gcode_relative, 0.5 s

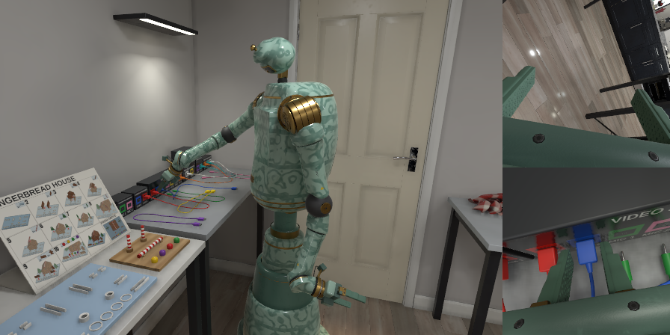R 543 -410 915, 56 -29 -77, -47 -88 0, 32. L -166 320 691, -90 31 -32, -2 69 72, 110. Base. Camera 375 1180 1437, -18 -95 -26, -98 19 1

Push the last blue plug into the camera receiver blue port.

T1 G91 G1 X-53.2 Y9.6 Z45.0 A-0.3 B0.0 C-24.5 S31.8
